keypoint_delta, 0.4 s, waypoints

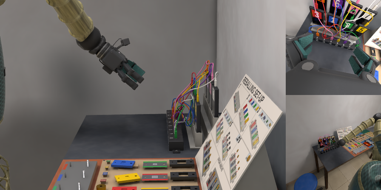R -19 337 1617, 75 67 -3, -3 0 -100, 112. Base. Camera 521, -1 23 97, 100 3 0

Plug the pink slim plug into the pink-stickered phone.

done
